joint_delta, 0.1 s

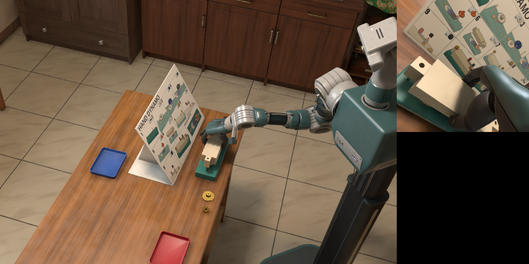R joints -24 21 25 122 2 -75 29, 328 -434 97, -9 -13 -99, 77 -64 1, 55, tips 15 10 125, 24 80 125, 7 80 125, -11 43 56, -22 42 51. Torso joints 805. Base. Camera 983 747 1481, -31 -64 -70, -92 39 6

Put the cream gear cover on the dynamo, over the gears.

R499496496491495511501485t501522498i499489499m500489498r500499500l501500500 B500500500
